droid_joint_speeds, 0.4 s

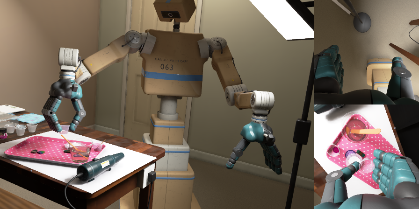R joints 28 53 85 -129 99 -110, 570 -518 111, 20 -2 -98, 39 -92 10, 38, tips 0 -33 180, 43 30 184, 14 30 184, -14 30 184, -43 30 184. L joints 49 13 56 14 -102 97, 655 242 3, 0 0 -100, 0 -100 0, 156, tips 0 97 180, 43 -93 183, 14 -93 183, -14 -93 183, -43 -93 183. Torso joints 444. Camera 1758 -339 455, -97 15 -20, 13 99 8

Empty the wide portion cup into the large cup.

[-0.05, -0.11, 0.22, -0.01, -0.57, -0.10, 0.78, 0.000, 0.000, 0.000, 0.000, 0.000, 0.000, 0.000, 0.000, 0.000, 0.000, 0.000, 0.000, 0.000, 0.000, 0.000, 0.00, 0.00, 0.01, 0.00, 0.00, 0.00, 0.00, 0.000, 0.000, 0.000, 0.000, 0.000, 0.000, 0.000, 0.000, 0.000, 0.000, 0.000, 0.000, 0.000, 0.000, 0.000, 0.000]
